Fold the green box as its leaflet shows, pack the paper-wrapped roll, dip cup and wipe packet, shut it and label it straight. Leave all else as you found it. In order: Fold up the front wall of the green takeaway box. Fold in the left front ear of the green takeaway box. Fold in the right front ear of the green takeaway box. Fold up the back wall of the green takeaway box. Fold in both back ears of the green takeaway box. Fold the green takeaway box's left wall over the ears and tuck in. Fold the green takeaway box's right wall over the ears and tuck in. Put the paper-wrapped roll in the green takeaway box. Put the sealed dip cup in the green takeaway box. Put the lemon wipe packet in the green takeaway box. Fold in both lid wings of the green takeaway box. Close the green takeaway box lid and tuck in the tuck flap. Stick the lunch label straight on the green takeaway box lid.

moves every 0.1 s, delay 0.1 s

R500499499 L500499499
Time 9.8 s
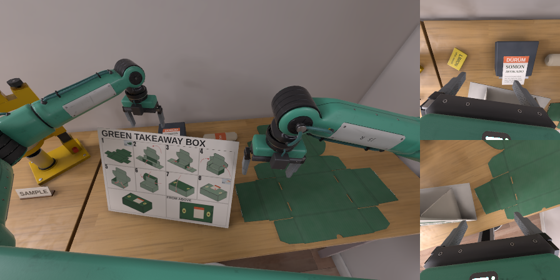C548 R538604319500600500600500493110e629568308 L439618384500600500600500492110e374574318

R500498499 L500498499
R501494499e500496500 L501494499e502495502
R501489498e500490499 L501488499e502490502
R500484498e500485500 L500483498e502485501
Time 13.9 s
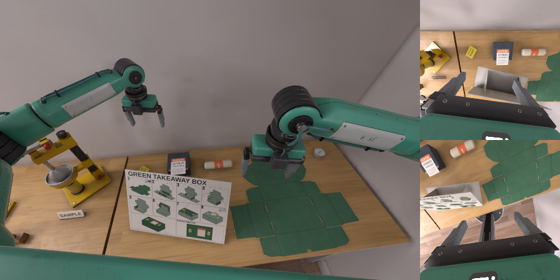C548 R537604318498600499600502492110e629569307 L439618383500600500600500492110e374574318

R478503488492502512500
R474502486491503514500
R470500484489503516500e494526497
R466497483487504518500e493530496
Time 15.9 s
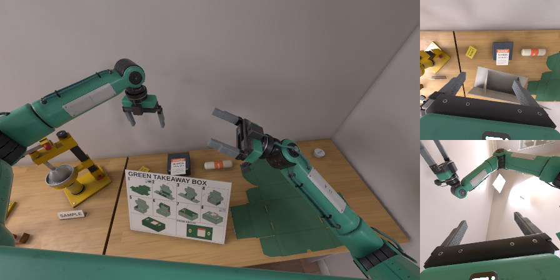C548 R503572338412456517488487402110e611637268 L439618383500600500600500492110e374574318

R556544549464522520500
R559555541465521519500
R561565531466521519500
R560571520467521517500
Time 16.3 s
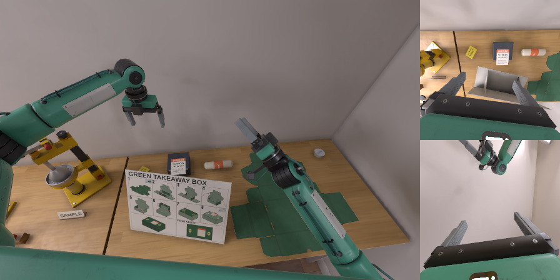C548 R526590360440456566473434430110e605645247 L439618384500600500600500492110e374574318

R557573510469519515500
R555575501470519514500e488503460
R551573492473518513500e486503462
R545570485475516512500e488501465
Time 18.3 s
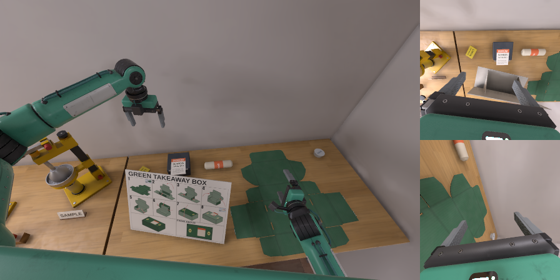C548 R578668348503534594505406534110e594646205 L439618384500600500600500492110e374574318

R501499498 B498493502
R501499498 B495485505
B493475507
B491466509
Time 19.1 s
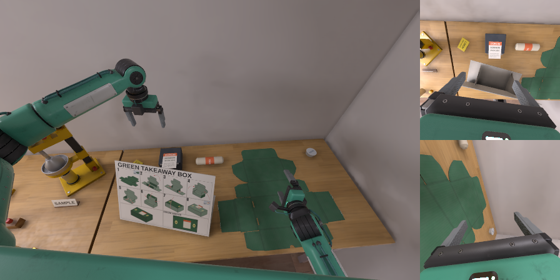C548 R578668348503534594505406534110e592645205 L440618384500600500600500492110e372574320

B483438517
B483436518
B482434518
B482433518
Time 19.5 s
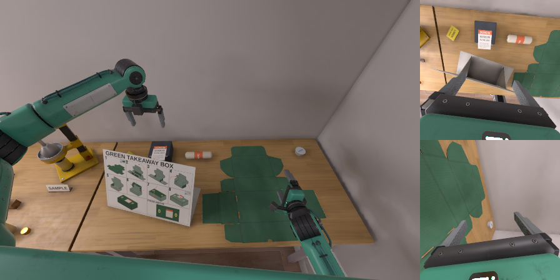C548 R578668348503534594505406534110e591646206 L439618384500600500600500492110e371574321

B482433518
B483436518
B483440517
B484443516
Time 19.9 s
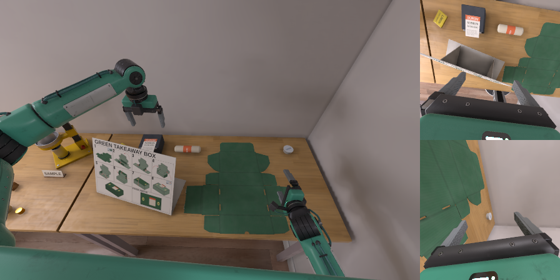C548 R578668349503534594505406534110e590646206 L439618384500600500600500492110e371574321

B486449514
B487454512
B489461510
B491470508
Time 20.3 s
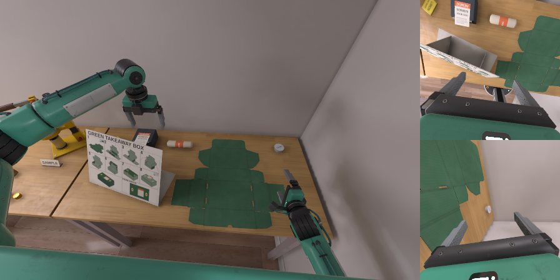C548 R578668349503534594505406534110e592646206 L439618384500600500600500492110e371574320

B494478506
B496486504
hold
hold
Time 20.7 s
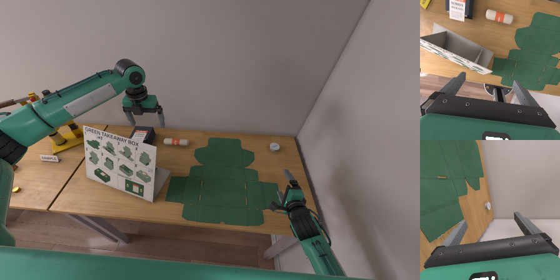C547 R577668349503534594505406534110e593646205 L439618384500600500600500492110e372574319

hold
hold
hold
hold
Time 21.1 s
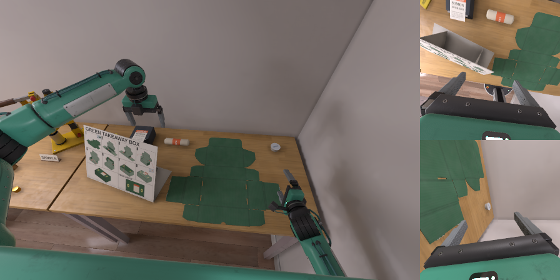C548 R578668348503534594505406534110e595646205 L439618384500600500600500492110e374574318

hold
hold
hold
R497501500498500500462 L502503495501502501462
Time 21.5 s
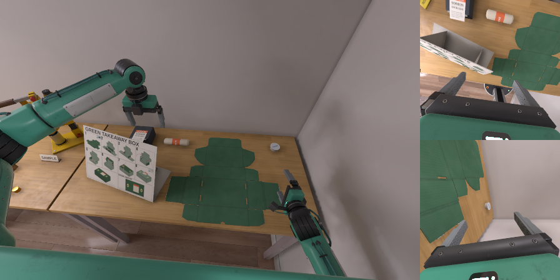C548 R578668348503534594505406534110e594646205 L439618384500600500600500492110e374574318

R493504502495500500500 L505508490502504502500
R487508505492500500500 L509515483503507503500
R482511507488500501500 L512521477505510504500
R477514509485500501500 L515528471506513505500
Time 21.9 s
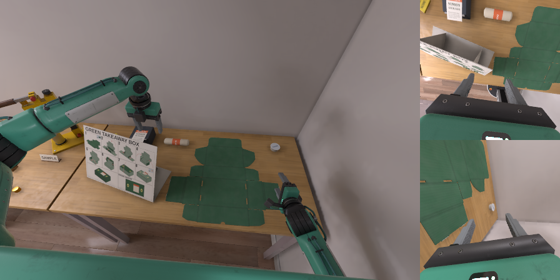C548 R574670350503543590505410543072e595646209 L442623379497600504599504484072e373576317

R473515510482500500500 L517533467506515505500
R471517510481500500500 L518534465507516506500
R471517511481500501500 L519534465507516506500
R472517510482501501500e478509541 L520534466507515506500
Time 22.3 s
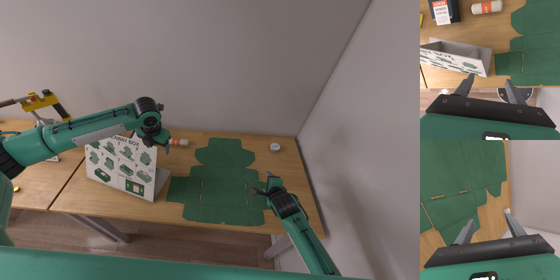C548 R562678355503565576506424565072e594650223 L449638365491598515592515463072e372582314

R472516509482501501500e475507541 L520534466507515506500
R471516509481500501500e475504543 L520534466507516506500
R471516510481500501500e474502544 L522534466507516506500
R472517509481500501500 L523534467507516506500
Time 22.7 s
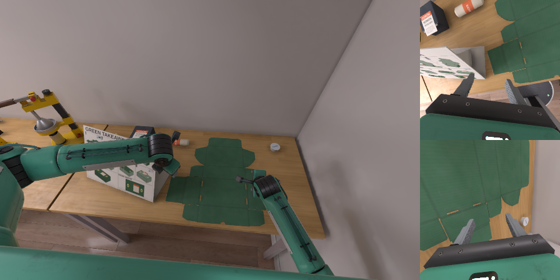C548 R549685360502583555507445583072e584653241 L458653351487595528579527445072e375589313

R472516509481500501500 L524534467507516506500e519521505
R472515509482500501500 L523533468507516506500
R472515508482500501500 L524533468507516506500
R472514508481501501500 L524533467507515506500
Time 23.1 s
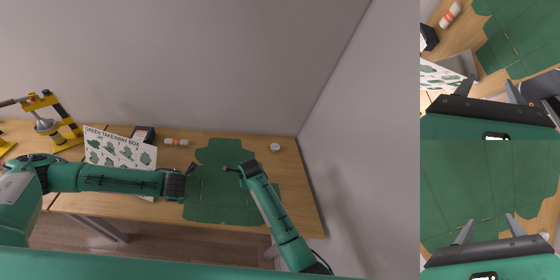C548 R536692364501595530507470595072e572652259 L468668337487590542561540431072e383599314

R473513508482501501500 L524533467507515506500
R474512508483500501500 L525532466506515506500
R476511507484500501500 L526530466506515506500e533525501
R479508506486500500500 L528529465506515505500e536524500
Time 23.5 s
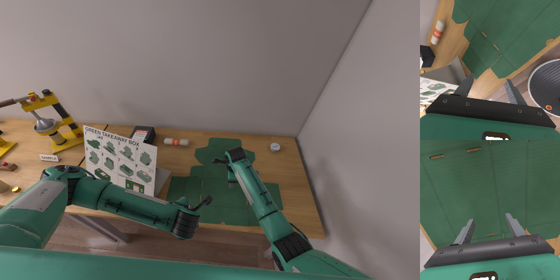C548 R524699368500600503507497600072e561646276 L478683322490584553540552425072e395612314

R485506504490500500500 L528528466506514505500e537525496
R492503502495500501500 L529528464506513505500e539526492
R497500499498500501500 L530528463506513505500e540526490
R500499498 L529528464506514506500e540524488
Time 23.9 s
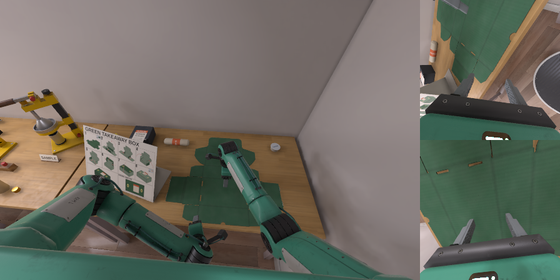C548 R518701370499599490507510599072e553639287 L490695307496578562520562424072e411623312

L528527466506513505500e538522486
L525524469505512504500e531521482
R500499500 L521520473504510504500e518521476
L515514481503507503500e508517478
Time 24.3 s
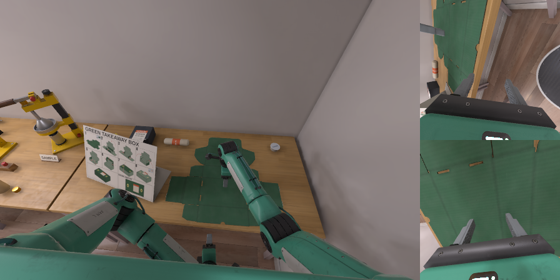C548 R518701370499599490507510599072e552639288 L501707294503572569500569428072e427633305

L509508487501504502500e503511485
L504504494500502501500
L502501498500501500500
hold
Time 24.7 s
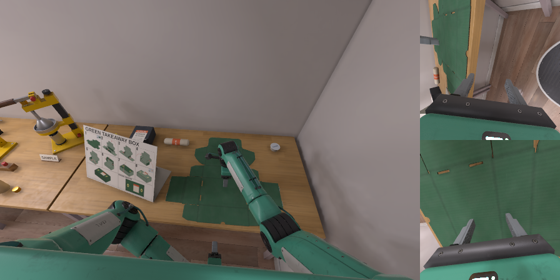C548 R518701370499599490507510599072e552639288 L505710290505571570495570429072e430639298

L500499499
hold
hold
L500499498
L500499498
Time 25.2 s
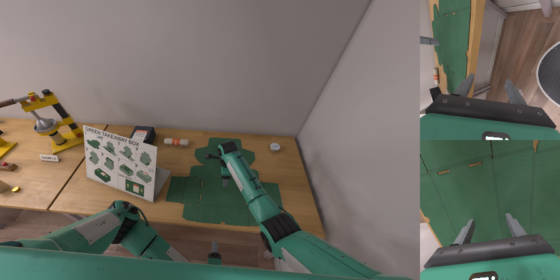C548 R518701370499599490507510599072e552639288 L505710289505571570495570429072e430639298

hold
hold
Le493504493
Le482510479
L499500498e476514469
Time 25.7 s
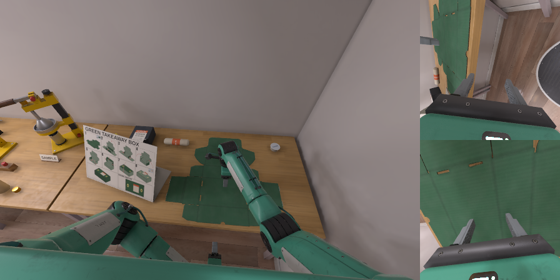C548 R518701370499599490507510599072e552639288 L505710289505571570495570429072e429640297

Le476514465
Le478513463
Le481511462
L500500499e484511461
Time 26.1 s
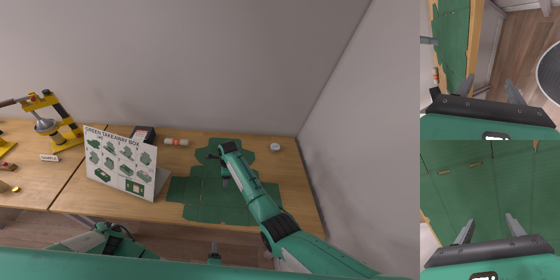C548 R518701370499599490507510599072e553639288 L505710289505571570495570429072e419646282

Le486509460
Le489508458
L499499499e491506457
Le495505466
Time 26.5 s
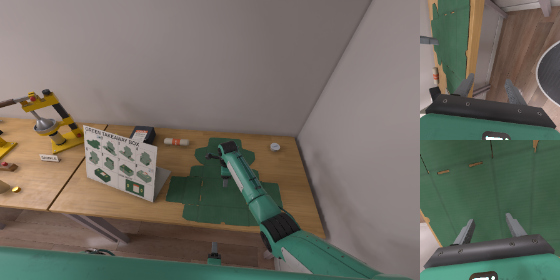C548 R518701370499599490507510599072e552639288 L505710289505571570495570429072e413650264

hold
hold
hold
L500500499
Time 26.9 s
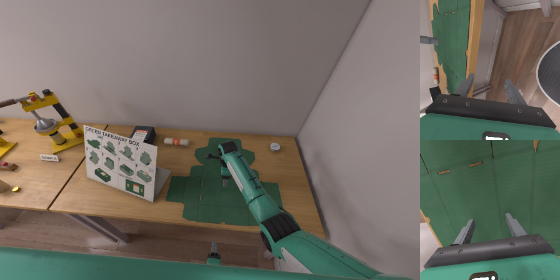C548 R518701370499599490507510599072e553639289 L505710290505571570495571429072e412651256

hold
R500502498
R499508499
R498513499
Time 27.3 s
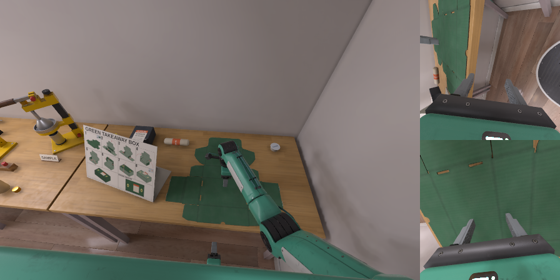C548 R518702370499599490507510599072e552639289 L505710289505571570495571429072e412651256

R498515499500501500500
R499514499
R500510499
R502506495
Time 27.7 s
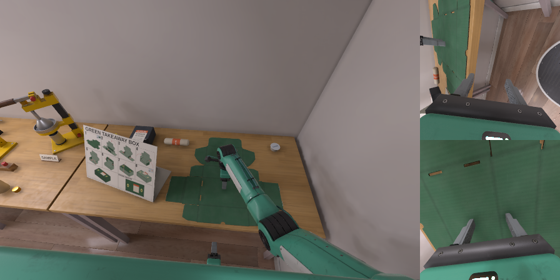C548 R517708370499599490508510599072e551638290 L505710289505571570495571429072e412651256

R505506490
R508506484
R512505477
R514505473497500499500
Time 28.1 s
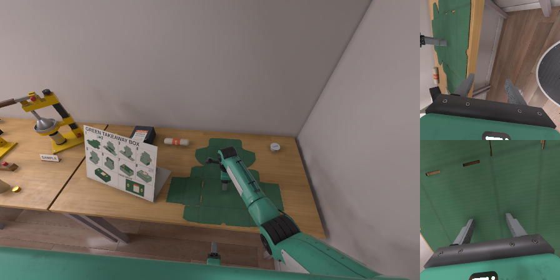C548 R518708369498600492508508599073e553640286 L505710289506571570495571429072e412651256

R515505472
R515505472
R515505472
R512505476
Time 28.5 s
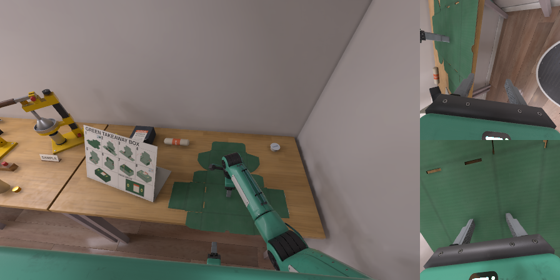C548 R523708359499600493508508599073e558646276 L505710290506571570495571429072e412651256

R510505481
R507505486
hold
hold
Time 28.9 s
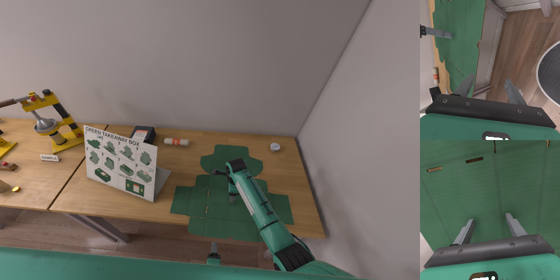C547 R526708353499600492508508599073e561649270 L505710290506571570495571429072e412651256

hold
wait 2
L501499500
hold
hold
